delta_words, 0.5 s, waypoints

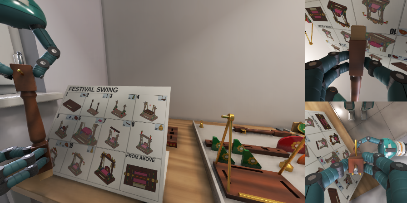R -243 -21 199, 15 98 -15, -68 -1 -73, 19, tips 0 -18 145, 12 18 146, -12 17 146. L -246 154 191, 69 0 72, -72 0 69, 18, tips 0 18 145, 12 -17 145, -12 -17 145. Base. Head -46 11. Camera 283, 0 20 98, 100 0 0

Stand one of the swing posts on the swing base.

R right 0 close 15t500525488i500480492m500481492 L right 0 open 18t500511500i500489501m500489500 B500500500 E502500
